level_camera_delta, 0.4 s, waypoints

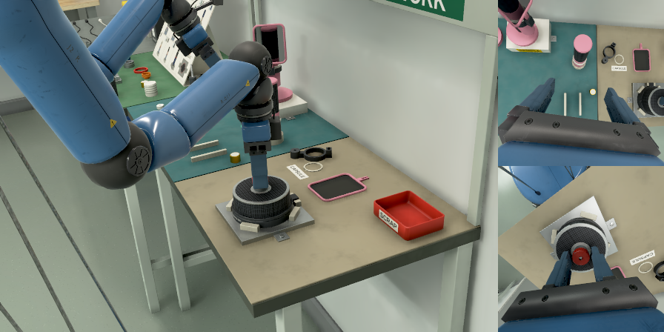R -23 525 972, 0 100 0, -4 0 100, 40. L -100 411 1287, 48 87 10, 22 -1 -98, 94. Base. Camera 616, -4 46 89, 100 8 0

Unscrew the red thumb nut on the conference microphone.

R500499500501603500500 L500500500 B500500500
